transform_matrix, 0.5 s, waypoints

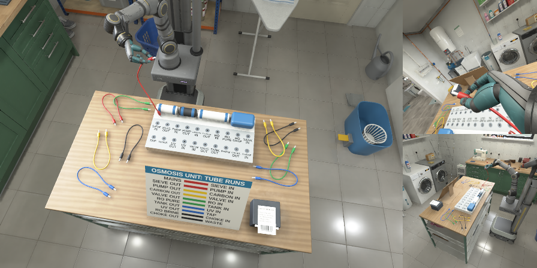R 485 50 421, 5 97 -24, 99 -9 -14, 1, tips 14 30 104, 14 50 106, 5 38 53. Base. Camera 1176 355 1191, -45 -5 -89, -15 99 2
matrix: 0.161 0.986 0.051 0.485 0.234 -0.089 0.968 0.050 0.959 -0.144 -0.245 0.421; gripper: 0.001; thumb: 0.014 0.030 0.104; index: 0.014 0.050 0.106; middle: 0.005 0.038 0.053
base: 0.000 0.000 0.000

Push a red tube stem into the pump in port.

matrix: 0.110 0.934 0.340 0.511 0.199 -0.356 0.913 -0.073 0.974 -0.033 -0.225 0.443; gripper: 0.000; thumb: 0.016 0.052 0.094; index: 0.017 0.028 0.096; middle: 0.005 0.037 0.053
